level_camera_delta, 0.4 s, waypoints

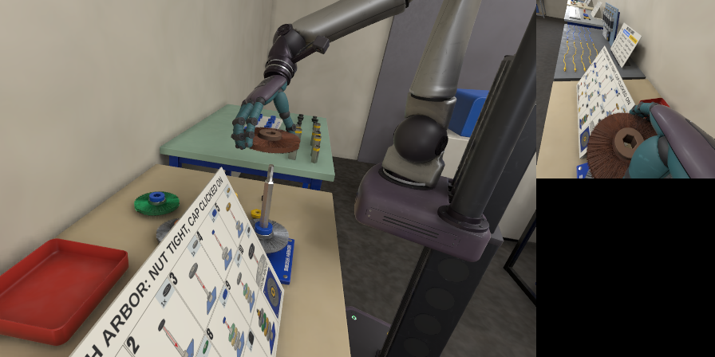R 30 179 581, 26 92 -28, -72 -1 -70, 96, tips 14 -14 121, 21 117 117, 4 117 119, -13 114 117, -29 109 99. Base. Camera 478, 5 41 91, 99 -11 0

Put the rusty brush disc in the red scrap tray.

R402479463499507500500t501525504i498485506m501491502r502496502l500500500 B500500500
